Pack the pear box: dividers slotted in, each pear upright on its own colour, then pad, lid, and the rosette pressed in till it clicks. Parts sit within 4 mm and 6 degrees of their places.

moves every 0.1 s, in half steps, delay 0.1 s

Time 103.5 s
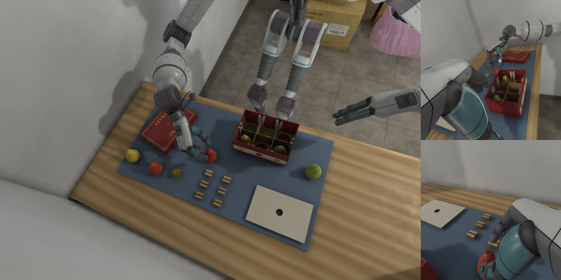C563 R467718340556582486480497402025t521526653i522590655m508555593e434696485 L595671343477594527596517522119t521514652i530370654m506370654e697677407

R504512499
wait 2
R500500500t500502500i500498500
Rt500505500i500495500
hold
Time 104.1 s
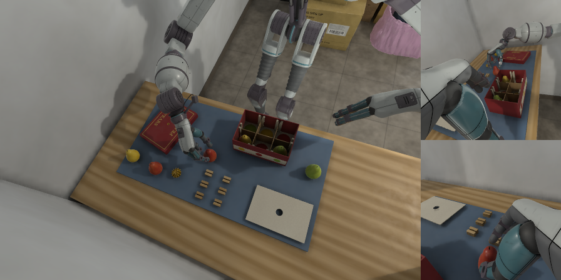C563 R468720339556582487480497402025t522527653i522589655m508555593e435697485 L595671343477594527596517522119t521514652i530370654m506370654e696677407

Rt500504500i500495500
Rt500503500i501495500
Rt500503500i501495500
Rt500503500i501495500
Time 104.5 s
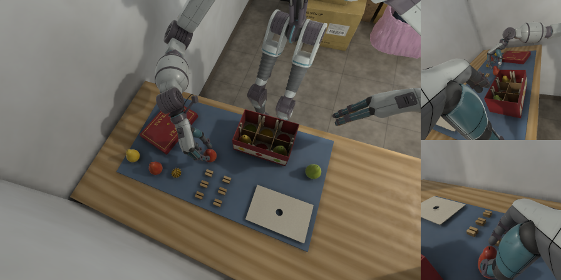C563 R468720339556582487480497402017t522532653i523584655m508555593e435697485 L595671343477594527596517522119t521514652i530370654m506370654e696677407

Rt500503500i500495500
Rt500503500i500495500
Rt500501500i500498500
Rt500506499i501494498m500499497
